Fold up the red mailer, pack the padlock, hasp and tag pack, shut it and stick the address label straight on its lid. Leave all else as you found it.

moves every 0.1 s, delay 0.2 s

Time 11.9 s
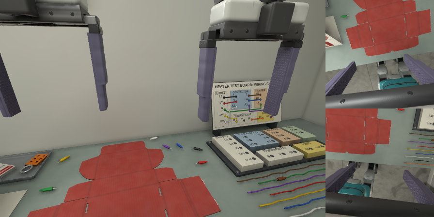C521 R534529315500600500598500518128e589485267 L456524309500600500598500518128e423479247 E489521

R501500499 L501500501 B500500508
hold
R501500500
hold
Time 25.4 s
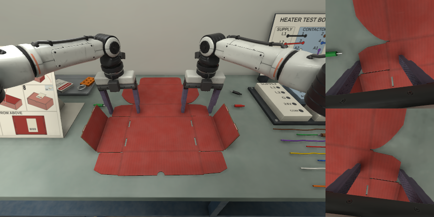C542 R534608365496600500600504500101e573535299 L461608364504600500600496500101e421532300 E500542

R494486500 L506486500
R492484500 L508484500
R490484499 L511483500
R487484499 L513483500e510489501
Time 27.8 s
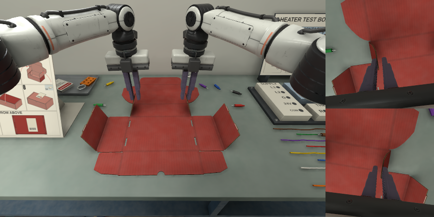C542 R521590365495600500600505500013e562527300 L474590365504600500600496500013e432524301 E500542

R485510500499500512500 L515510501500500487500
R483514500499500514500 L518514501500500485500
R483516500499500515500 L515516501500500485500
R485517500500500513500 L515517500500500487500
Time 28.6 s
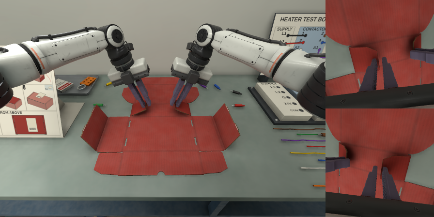C542 R511600365466594500594534500014e571536300 L485600365534594500594466500014e423533301 E500542

R499503500500500501500
L500500500
hold
R501498500500500499500 L500497500500500501500
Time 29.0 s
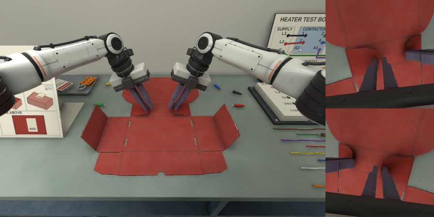C542 R509603365462593500593538501014e572540300 L486603365537593500593463500014e422536300 E500542

R505484500500500494500e492483501 L496483500500500506500e507484501
R509469500500500488500 L491469500500500512500e516471501
R513464500500500484500 L486465500500500516500
R517469498500500482540 L482469497499500517540
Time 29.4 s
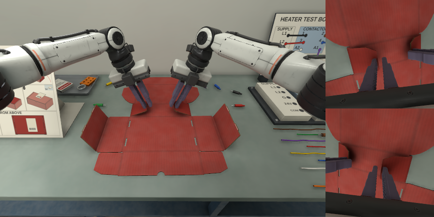C542 R510600365466594500594534500014e571537300 L485600364534594500594466500014e423534300 E500542

R519476487500500485540 L481476486499500514540
R520484472500500490540 L481483473500500510540
R521490460500500494540e546485489 L480490460500500506540
R521495453500500497540e550487486 L481495452500500503540
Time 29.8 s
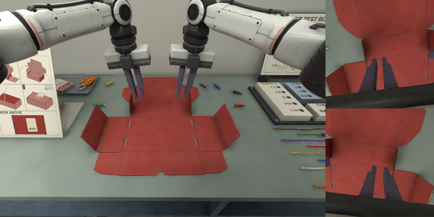C542 R517587362489599500599511500019e566525299 L478587362511599500599489500014e428522300 E500542

R518499449499500499540e547492484 L483499449499500502540
R515503448499500500540e541496483 L486502448499500501540
R513507448498500500538e534499484 L488507448499500500540
R510510448498500500500 L490511448498500500540
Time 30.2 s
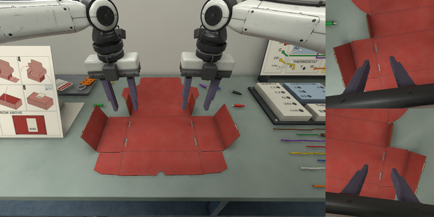C542 R527584340495600501600505500073e586520293 L469584340504600501600496500054e410515293 E500542

R509513449 L492513448498500500530e475498483
R510516452 L493515452
R510522464 L491521464
R510529479 L489530479
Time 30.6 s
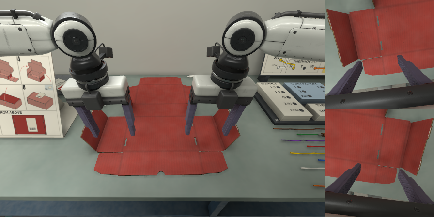C542 R531589318496600501600504500100e601520286 L464589317504600501600496501094e396514285 E500542

R510534493 L489534493
R509534500e506513498 L491533500
R505527502 L496527502
R501518502 L499519502
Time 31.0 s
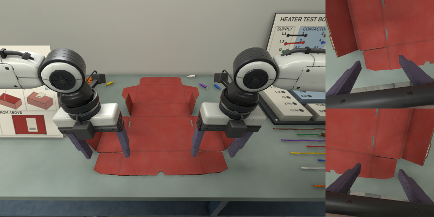C542 R536602310496600500600504500100e608526282 L460601310504600500600496501100e389519281 E500542

R499510501 L500510501
R500503501
hold
hold
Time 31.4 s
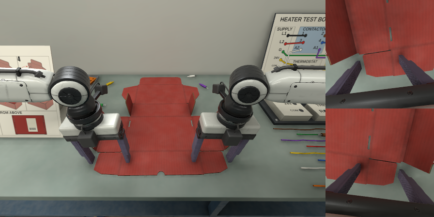C542 R537608311496600500600504500100e608529283 L459608311504600500600496501100e389523283 E500542

R496501500 L503501500
R493500500 L505500500
R492500500 L507500500
R494500500 L506500501
hold
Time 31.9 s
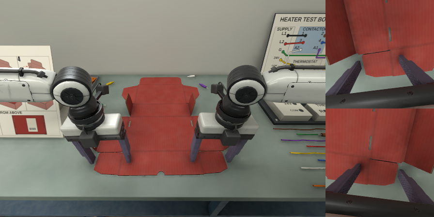C542 R535608311496600500600504500100e607529283 L460608310503600500600497501100e390523283 E500542

R498499500 L502499500
R498496500 L502496500
R497492500 L503492500e501493499
R496488500 L505488500
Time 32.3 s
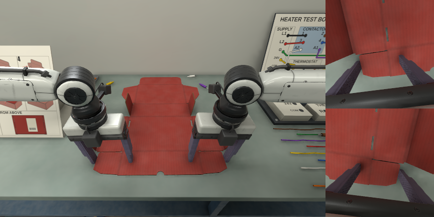C542 R534608311496600500600504500101e606529284 L461608310503600500600497501101e391523284 E500542

R494486500 L506486501
R492484500 L508484501
R490483500 L510483501
R487483500 L513483501
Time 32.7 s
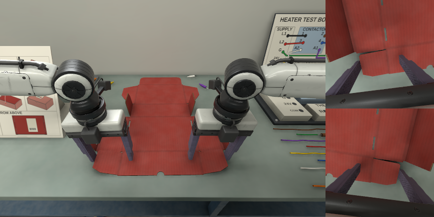C542 R534604311497600500600503500101e605527284 L461604310503600500600497501102e391520284 E500542

R485484500 L515484501
R483486500 L517486501
R482488500 L518488501
R481491500 L519491501
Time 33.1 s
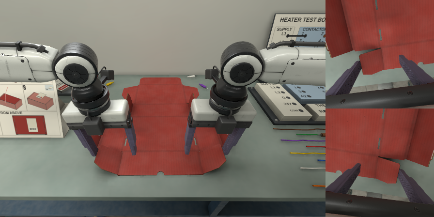C542 R530597311497600500600503500101e602524286 L465597311502600500600498501102e394517285 E500542

R482494500500500502460 L518494501500501498460
R487498500500500502460 L513498501500501497460
R494501500500500502460 L506501501501501497460
R496504500500499503460 L503504501500500497460
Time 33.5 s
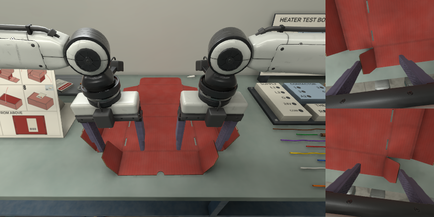C542 R523591311498600500600502500101e597521289 L472591311502600499600498501101e400514288 E500542

R498507500499499503460 L501507501499500498460
R499507500499500502460 L501508501500501498460
R500507500499500501470 L500507501500501499473
hold
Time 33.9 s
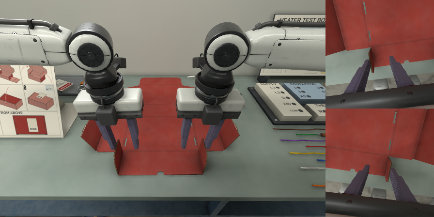C542 R522590311497600501600503500044e596521290 L473590311503600500600497501041e400514288 E500542

R500504500500500502500e504498497 L500505501500500498500
R492506500500500507500e508504496 L507507501500500493500e492505497
R485509500500500513500 L515509501500500487500
R482513500499500515500 L517513501500500485500
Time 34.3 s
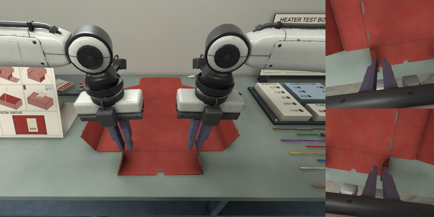C542 R521591311495600500600505500014e596520289 L474591311505600500600495500013e400514288 E500542

R484516500499500514500 L516516501500500486500
R485517500500500513500 L515516501500500487500
R487516500501500511500 L513516501500500489500
R490516500500500508500 L509517500500500493500
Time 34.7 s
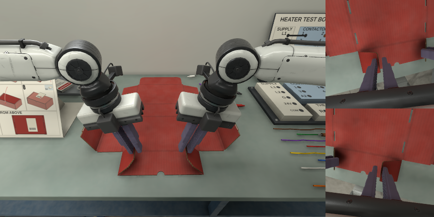C542 R514595310475597499597525500014e602527287 L481595310525597500597475500014e394521286 E500542

R493515500500500505500 L506516500500500495500
R497510500 L503509500
L501503500
hold
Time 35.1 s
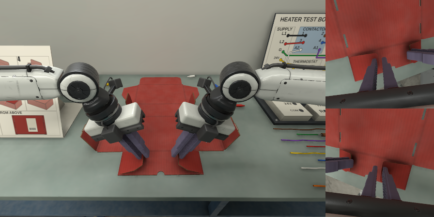C542 R509602311463593500593537500014e605534285 L486603311537593500593463500014e391528285 E500542

hold
hold
R503488500500500496500 L496484500500500506500
R506476500500500492500 L491468500500500512500e514470504
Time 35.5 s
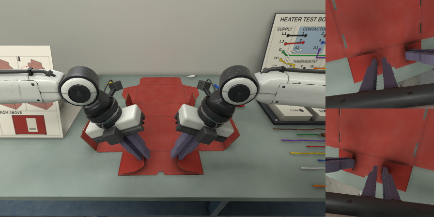C542 R509603311463593500593537500014e605535285 L486603311537593500593463500014e391528286 E500542

R508473500500500489500 L486464500500500516500
R511476500500500488500e486474505 L484470500500501517540
R512479500500500487500 L487477503501509514540
R512480500500499488540 L491484506501518510540
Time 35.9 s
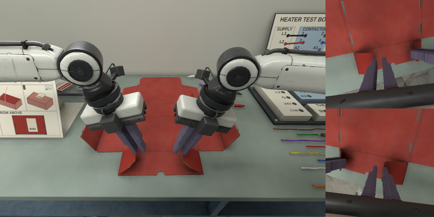C542 R511595311473596500596527500014e601529287 L482593311523597500597477500014e396518287 E500542

R511484500501493490540 L495492510501527506540
R510490500501486493540 L498497513502533503537
R508495499501479496540 L499500514502536502500e508504506
R507498498501476498540 L500499514502537501500e508503505
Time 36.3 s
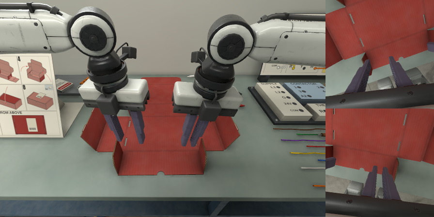C542 R517586311490599500599510505015e596519289 L478585313507600499596493475054e403513289 E500542

R507499498501474499540 L500499513501536501500e508504505
R506499499501474499540 L500499514502536502500
R507499499501474499534 L499499514502537502500
R507500498501474499500 L500499514502536501500
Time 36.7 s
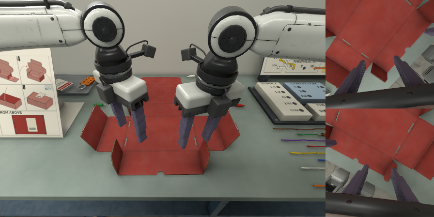C542 R520584310494600499592506539071e596519289 L478584319504600498569496428076e406515291 E500542

R507499498501474499500e502501499 L503500514502534500500
R507499499501474499500e501499499 L508501513502530498500
R507499499501474499500 L523506512502520493500
R506500498501474499500 L538512512502511488500
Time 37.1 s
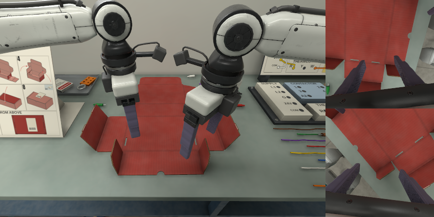C542 R523584309496600498569504572105e598521288 L478584325502600499521499402076e409518294 E500542

R507500499501474498500 L547515512501504484500e512516508
R507499499501475498500 L551515512501501482500
R506499499501475499500 L552515511501500482500
R506502499501477499500 L551516510501499482500
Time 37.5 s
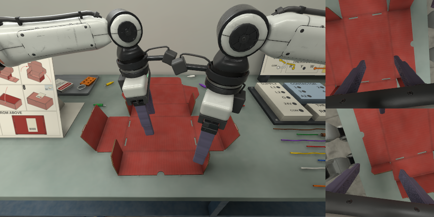C542 R526584308498600499535502594105e599522288 L493588331517598499500499400076e414524297 E500542

R504511500501484500500 L540522509501499485500
R502520500500491500500 L526527506500499490500
R501526501e501509501 L513528503500499494500e503517501
R500528502 L504527501
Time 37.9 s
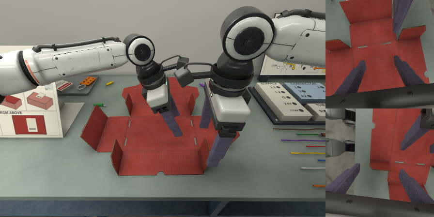C542 R528586308500600500503500600105e601525287 L513596335541591500500500400076e419535300 E500542

R500525504 L500521500
R500521504 L500516500
R500513503 L499513500
hold
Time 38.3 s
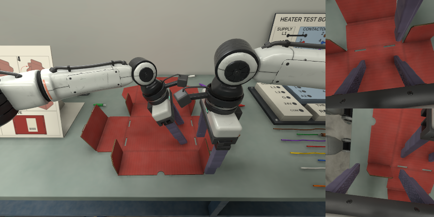C542 R529597309500600499500501600105e601529288 L517607336546589500500500400075e420542300 E500542

hold
hold
hold
R501500502
R501500503
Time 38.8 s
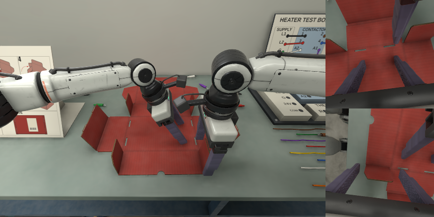C542 R529600310500600500500500600105e601531289 L517607336547588500500500400075e420542300 E500542

hold
hold
hold
R501501508
R501500514
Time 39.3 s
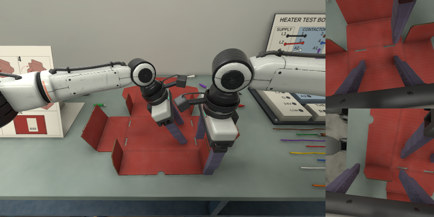C542 R529600310500600500500500600105e601531289 L517607336547588500500500400075e420542300 E500542

R500496516
R500492516
R501488521501500500500
R501486526502500500491
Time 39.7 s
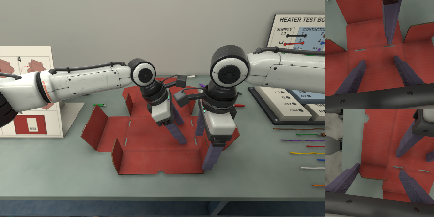C542 R529600314500600499500501600106e600531289 L517607336547588500500500400075e420542300 E500542

R500486529 L500513498
R500488531503500500482
R500491533e490492504
R501495534
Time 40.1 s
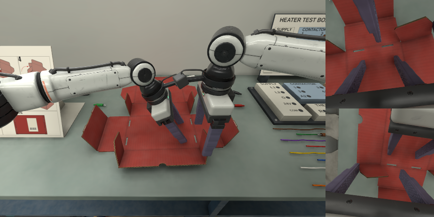C542 R529593322500600497499503600107e597529291 L517607337547588501501500400075e420543301 E500542

R501501532
R501504529
R501505525
R501506519
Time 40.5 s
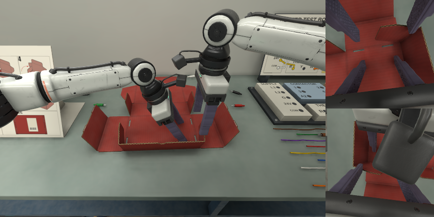C542 R529589334500600498499502600090e591527293 L517607337547588501501500400075e420542300 E500542

R501505512
hold
hold
hold
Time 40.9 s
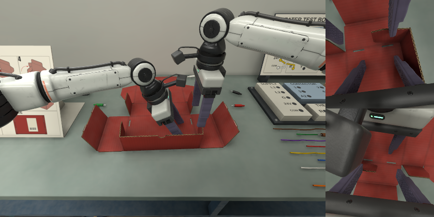C542 R529590341500600499499501600089e587528295 L517607337547588501501500400075e420542300 E500542

L495492496
L491471496499500502500
L490453499501499501500e490472497
L490451497500499501480
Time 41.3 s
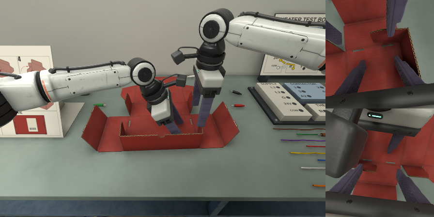C542 R529590341500600499499501600089e587528295 L516606335546589500501499400076e419542300 E500542

L491457493
L493466486500499500500
L497481473500499500500
L503498463e489492495
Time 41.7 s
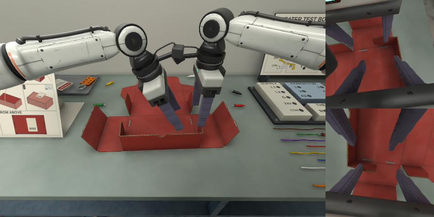C542 R529590341500600499499501600089e587528295 L512585334545589501502500400076e415531299 E500542

L508514472499500498500
L512524487499500496500
L515531496500501494500
L515530500500501494500
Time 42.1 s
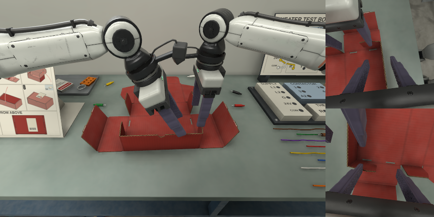C542 R529590342500600500499500600089e587528295 L512583322546589502504500400056e410528297 E500542

L509519500
L503507500500500499500
hold
L500500501500500500460
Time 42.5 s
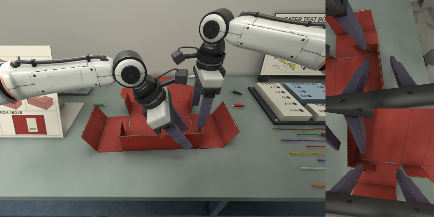C542 R529590341500600499499501600089e587528295 L518594320552586501503500400056e411536297 E500542

L500500501500500500460
L500500500500500500460
L500500500500500500460
L500500501500500500467
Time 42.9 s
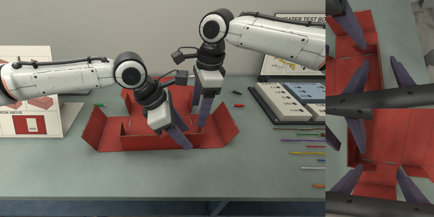C542 R529590341500600499499501600089e587528295 L518595320552585501503500400055e411537297 E500542

hold
hold
hold
R500500502501500500516
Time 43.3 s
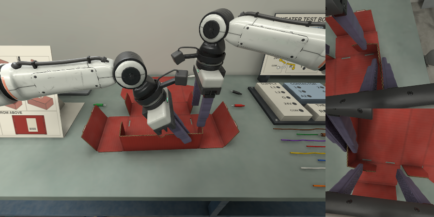C542 R529590342500600500500500600089e587528295 L518594320552585501503500400003e411537297 E500542

R500487511501498500500 L500501501
R500473522501497500500 L500502500
R498479536
R497495546 L500503499
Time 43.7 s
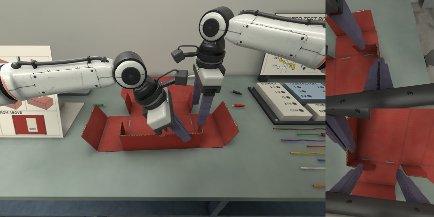C542 R529588344500600500498500600089e586527295 L518594320552585502503500400002e411537297 E500542

R498504542
R499505533
R499505529 L500504500
R499513523
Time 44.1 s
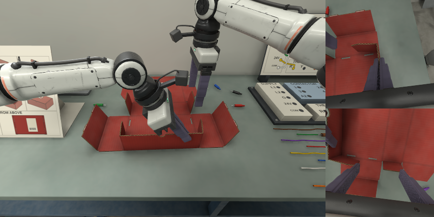C542 R528583360499600499497501600105e570526299 L518594320552585502503501400002e411537297 E500542

R500528513501500499500 L499505500
R501537505
R500536498e516515501 L500506500
R500526496e514508502
